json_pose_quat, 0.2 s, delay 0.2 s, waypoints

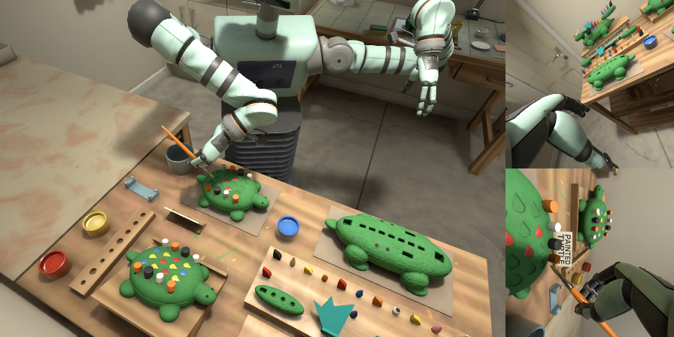R 516 -210 132, -35 -69 -64, 89 -45 0, 8, tips 13 27 105, 20 47 105, 5 48 105. L 411 360 206, 0 0 -100, -100 0 0, 81, tips 13 10 103, 18 -89 104, 3 -90 105. Base. Camera 1004 -112 632, -67 6 -74, 7 100 2
{"right": {"position": [0.516, -0.210, 0.132], "rotation": [0.225, 0.771, 0.473, -0.362], "gripper": 0.008, "thumb": [0.013, 0.027, 0.105], "index": [0.020, 0.047, 0.105], "middle": [0.005, 0.048, 0.105]}, "left": {"position": [0.411, 0.360, 0.206], "rotation": [0.001, 0.707, -0.707, -0.001], "gripper": 0.081, "thumb": [0.013, 0.010, 0.103], "index": [0.018, -0.089, 0.104], "middle": [0.003, -0.090, 0.105]}, "base": [0.000, 0.000, 0.000]}

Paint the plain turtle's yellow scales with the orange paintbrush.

{"right": {"position": [0.524, -0.195, 0.134], "rotation": [0.212, 0.782, 0.456, -0.367], "gripper": 0.000, "thumb": [0.014, 0.031, 0.105], "index": [0.020, 0.045, 0.106], "middle": [0.005, 0.046, 0.105]}, "left": {"position": [0.411, 0.359, 0.206], "rotation": [0.000, 0.707, -0.707, -0.001]}}
